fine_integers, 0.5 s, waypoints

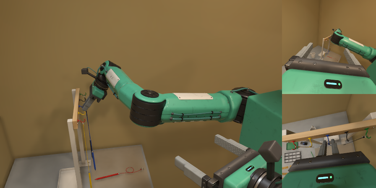R 611 -627 1302, 59 -11 -80, -19 -98 0, 17. L 466 64 1541, 28 -96 -7, -96 -28 -1, 110. Camera 731 417 1895, -31 -83 -46, -94 35 0
61127,-62741,130165,29164,-2765,9699,1654,46611,6384,154135,14706,-11142,13809,11000

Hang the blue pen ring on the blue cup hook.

61386,-62860,129556,27093,-2537,13883,965,46657,6354,154120,14706,-11143,13816,11000
